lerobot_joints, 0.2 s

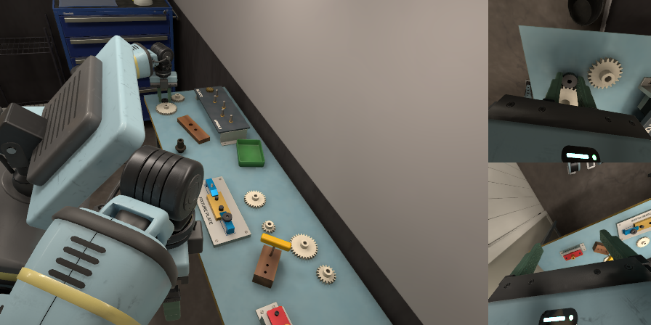R joints 4 138 69 106 -42 101 -121, 377 -210 309, 0 0 -100, 0 100 0, 110. L joints 122 88 -85 55 -93 94 60, 359 777 18, 0 0 -100, 100 5 0, 27. Torso joints 333. Base. Camera 390 -459 777, 22 71 -67, 98 -19 11
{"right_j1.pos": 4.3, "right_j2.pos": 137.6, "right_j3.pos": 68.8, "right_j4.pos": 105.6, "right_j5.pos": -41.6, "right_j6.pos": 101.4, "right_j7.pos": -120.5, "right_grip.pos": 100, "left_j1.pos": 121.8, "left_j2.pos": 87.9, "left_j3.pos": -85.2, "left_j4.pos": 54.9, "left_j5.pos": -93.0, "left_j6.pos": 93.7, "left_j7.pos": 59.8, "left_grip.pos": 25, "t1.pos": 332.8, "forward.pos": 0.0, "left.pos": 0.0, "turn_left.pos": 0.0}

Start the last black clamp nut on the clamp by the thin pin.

{"right_j1.pos": 4.3, "right_j2.pos": 137.6, "right_j3.pos": 68.8, "right_j4.pos": 105.6, "right_j5.pos": -41.6, "right_j6.pos": 101.4, "right_j7.pos": -120.5, "right_grip.pos": 100, "left_j1.pos": 121.8, "left_j2.pos": 87.9, "left_j3.pos": -85.2, "left_j4.pos": 54.9, "left_j5.pos": -93.0, "left_j6.pos": 93.7, "left_j7.pos": 59.8, "left_grip.pos": 0, "t1.pos": 332.8, "forward.pos": -0.1, "left.pos": 0.1, "turn_left.pos": 0.0}
